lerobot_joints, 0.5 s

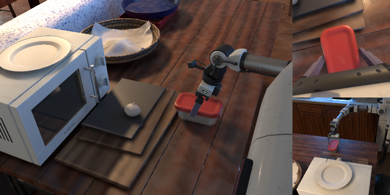R joints 0 91 -94 79 -84 69 -12, 702 447 844, -1 31 -95, 100 0 -1, 110. Torso joints 594. Camera -158 212 1561, 70 37 -61, 42 -91 -6
{"j1.pos": 0.5, "j2.pos": 91.3, "j3.pos": -94.2, "j4.pos": 79.4, "j5.pos": -83.6, "j6.pos": 68.5, "j7.pos": -11.9, "grip.pos": 100, "t1.pos": 593.7}

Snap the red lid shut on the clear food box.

{"j1.pos": 2.9, "j2.pos": 96.2, "j3.pos": -90.5, "j4.pos": 83.4, "j5.pos": -80.1, "j6.pos": 72.6, "j7.pos": -9.8, "grip.pos": 100, "t1.pos": 593.7}
